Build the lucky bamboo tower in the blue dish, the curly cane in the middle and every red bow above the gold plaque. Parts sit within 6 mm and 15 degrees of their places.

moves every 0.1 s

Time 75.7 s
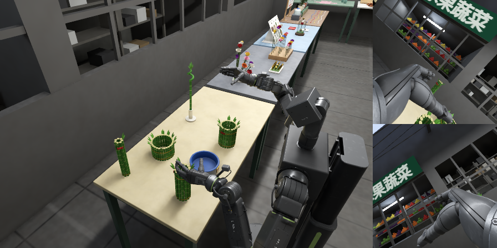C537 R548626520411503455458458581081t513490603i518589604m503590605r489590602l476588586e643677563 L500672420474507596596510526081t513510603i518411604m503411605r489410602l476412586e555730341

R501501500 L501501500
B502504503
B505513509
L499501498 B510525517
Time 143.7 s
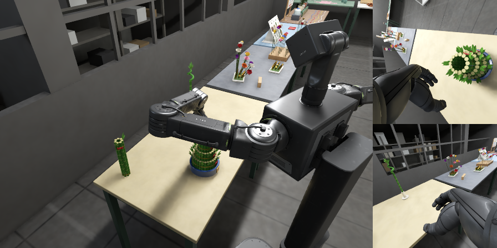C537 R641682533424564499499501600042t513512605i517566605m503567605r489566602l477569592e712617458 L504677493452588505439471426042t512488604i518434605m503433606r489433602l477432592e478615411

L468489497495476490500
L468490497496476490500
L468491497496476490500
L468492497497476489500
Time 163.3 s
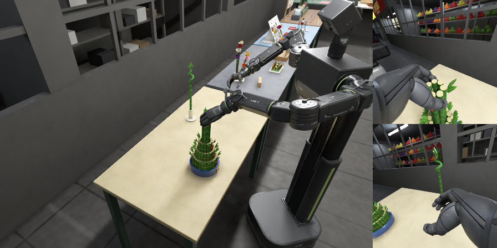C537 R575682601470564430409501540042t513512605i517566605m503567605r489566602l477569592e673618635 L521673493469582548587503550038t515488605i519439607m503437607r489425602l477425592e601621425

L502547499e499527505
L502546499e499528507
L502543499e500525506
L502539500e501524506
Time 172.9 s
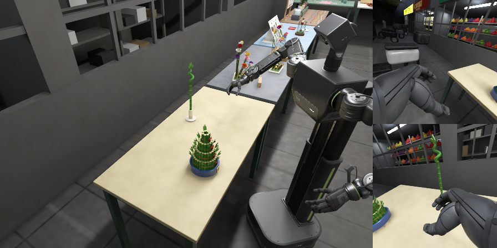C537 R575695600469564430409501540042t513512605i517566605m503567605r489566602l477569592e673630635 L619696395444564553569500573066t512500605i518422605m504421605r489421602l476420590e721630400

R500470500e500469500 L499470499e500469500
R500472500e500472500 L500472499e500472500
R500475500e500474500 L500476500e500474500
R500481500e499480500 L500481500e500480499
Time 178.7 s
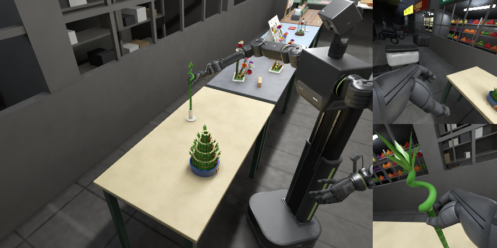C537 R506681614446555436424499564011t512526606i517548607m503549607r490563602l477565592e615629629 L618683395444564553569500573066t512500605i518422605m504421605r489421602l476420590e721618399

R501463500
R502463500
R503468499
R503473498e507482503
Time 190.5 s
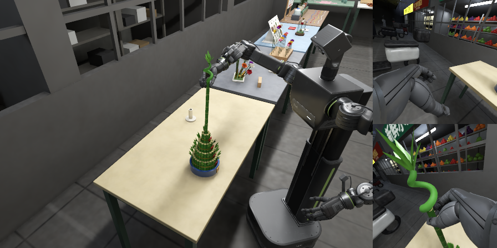C537 R522625494483557419403502522010t512526606i517548607m503549607r490563602l477565592e584620590 L618710395444564553569500573066t512500605i518422605m504421605r489421602l476420590e721644400

R501506501
hold
hold
hold
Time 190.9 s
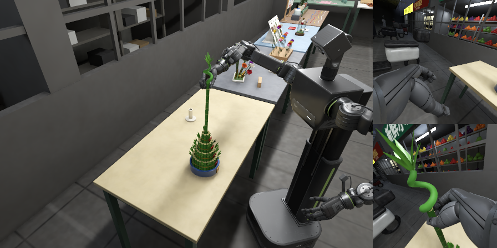C537 R522626494483557419403502522010t512526606i517548607m503549607r490563602l477565592e584621591 L618710395444564553569500573066t512500605i518422605m504421605r489421602l476420590e721644400

hold
R501512500501500501500
R501524500e499506503
R501537500e498511504
R500544500
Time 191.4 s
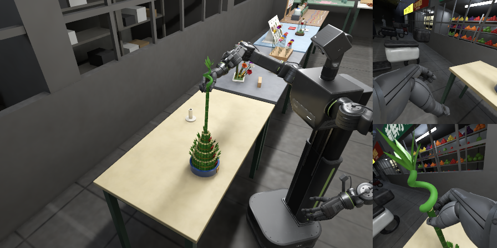C537 R522632494482557420403501522010t512526606i517548607m503549607r490563602l477565592e584623591 L618710394444564553569500573066t512500605i518422605m504421605r489421602l476420590e721644400

R501549500
R501551501
R501551501
R501551501e496523503
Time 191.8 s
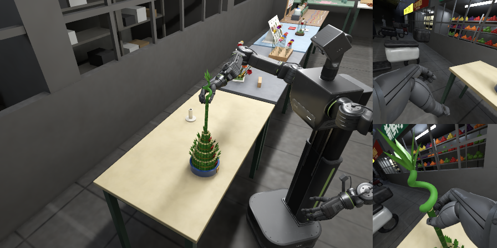C537 R522647494482557420403501522010t512526606i517548607m503549607r490563602l477565592e582630593 L618710395444564553569500573066t512500605i518422605m504421605r489421602l476420590e721644400

R501551501
R501551501
R501551501
R501551501e497526500
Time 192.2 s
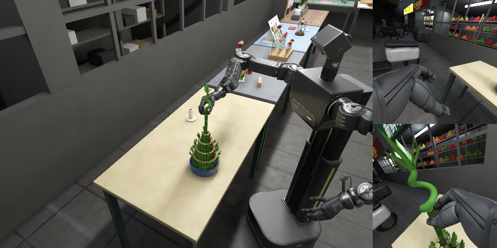C537 R522663494482557420402501522010t512526606i517548607m503549607r490563602l477565592e581638594 L618710395444564553569500573066t512500605i518422605m504421605r489421602l476420590e721644400

R501548501
R501545501
R501538501
R501532501
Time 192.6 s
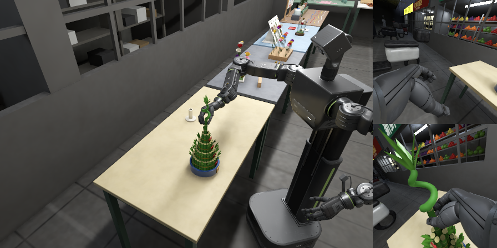C537 R521678494482557420402501522010t512526606i517548607m503549607r490563602l477565592e580646593 L618710395444564553569500573066t512500605i518422605m504421605r489421602l476420590e721644400

R501525501
R501519501
hold
R501506501
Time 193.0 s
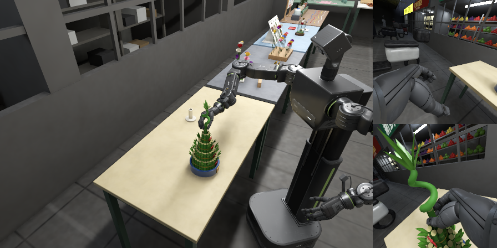C537 R522685494482557420402501522010t512526606i517548607m503549607r490563602l477565592e580651593 L618710395444564553569500573066t512500605i518422605m504421605r489421602l476420590e721644400

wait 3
Rt499504499i500496499m501494498
Rt499500500i500499500m500499500
Rt500499500i500501500m500501500r500501500l500501500
Rt500499500i500502500m500502500r500502500l500502500
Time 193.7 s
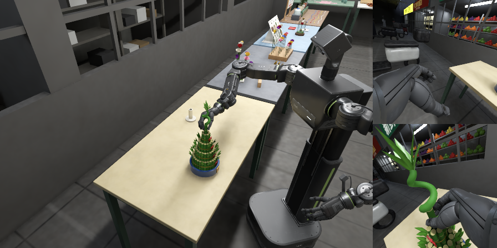C537 R522685494482557420402501522014t512523606i518549607m503550607r490563602l477565592e580651593 L618710395444564553569500573066t512500605i518422605m504421605r489421602l476420590e721644400

Ri500503499m500503499r500503500l500503500
Rt500498499i500503499m500503499r500504500l500504500
Rt500495499i500509499m500507499r500508500l500508500
Rt500491499i500513500m500511499r500513500l501509499
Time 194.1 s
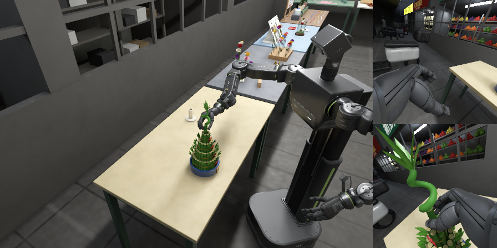C537 R522685494482557420402501522023t512520605i518555606m503556606r490570602l476573592e580651593 L618710395444564553569500573066t512500605i518422605m504421605r489421602l476420590e721644400

Rt500487499i500516500m501514499r500516500l501511497
Rt501485499i500516499m501515499r500515500l500513494
Rt501491499i500510499r500508500l499509496
Rr500504500
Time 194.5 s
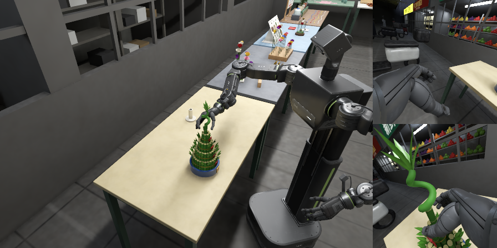C537 R522685494482557420402501522053t513506604i518572605m504572605r490586602l477585587e580651593 L618710395444564553569500573066t512500605i518422605m504421605r489421602l476420590e721644400

Rr500499500l499500500
Rr500498500l500498501
Rr500496500l500497501
Rr500496500l500497501
R502499507r500496500l500497502
R504496517r500496500l500499501e506492514
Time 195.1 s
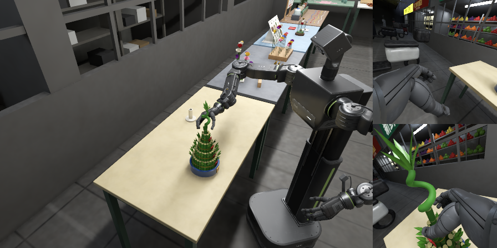C537 R522685495482557420402501522054t513506604i518572605m504573605r490581602l476582589e580651593 L618710394444564553569500573066t512500605i518422605m504421605r489421602l476420590e721644400

R507491530r500496500l500499501
R510488541r500495500l501496502
R516486550r500495500l501494502
R523486554r500495500l500494502
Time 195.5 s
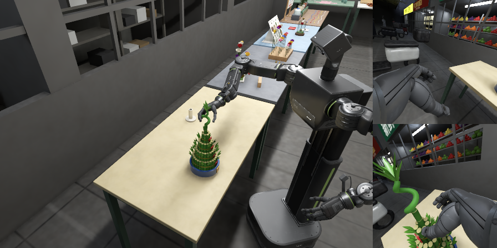C537 R525681508482557420403501523054t513506604i518573605m504573605r490575602l477577591e586648603 L618710395444564553569500573066t512500605i518422605m504421605r489421602l476420590e721644400

R529488552r500497500l500497501
R530490546
R526492536
R520495526e525494524
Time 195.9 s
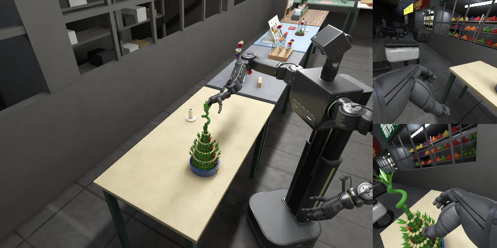C537 R534677521482557420403501523054t513506604i518573605m504573605r490573602l477575592e597647617 L618709395444564553569500573066t512500605i518422605m504421605r489421602l476420590e721644400

R514497517
hold
hold
hold
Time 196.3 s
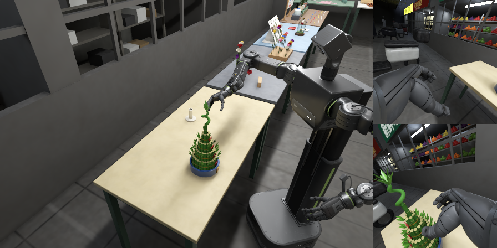C537 R537677524482557420403501522054t513506604i518573605m504573605r490573602l477575592e601645621 L618710395444564553569500573066t512500605i518422605m504421605r489421602l476420590e721644400

hold
hold
hold
hold
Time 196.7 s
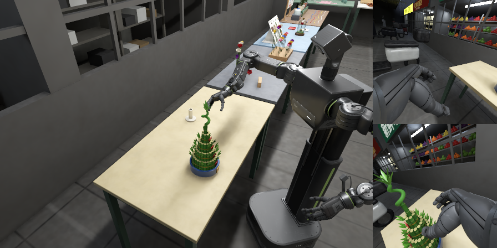C537 R537677524482557420402501522054t513506604i518573605m504573605r490573602l477575592e602645621 L618710395444564553569500573066t512500605i518422605m504421605r489421602l476420590e721644400

hold
hold
hold
hold
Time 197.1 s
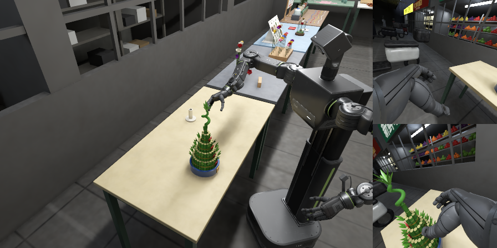C537 R537677524482557420402501522054t513506604i518573605m504573605r490573602l477575592e602645621 L618710395444564553569500573066t512500605i518422605m504421605r489421602l476420590e721644400

done
